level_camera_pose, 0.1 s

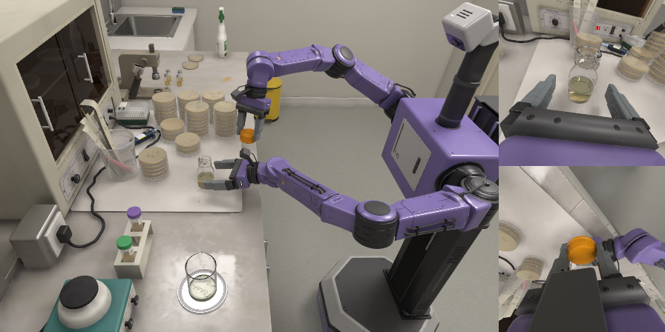R 17 594 922, -13 97 -22, 86 0 -51, 51. L -91 703 843, -94 26 22, 23 0 97, 94. Camera 1655, 2 62 79, 100 -3 0
R504648480487597478586500449051 L477676461406526522523500597094

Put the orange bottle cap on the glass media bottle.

R504648480487597478586500449042 L469678463406526522523500597094
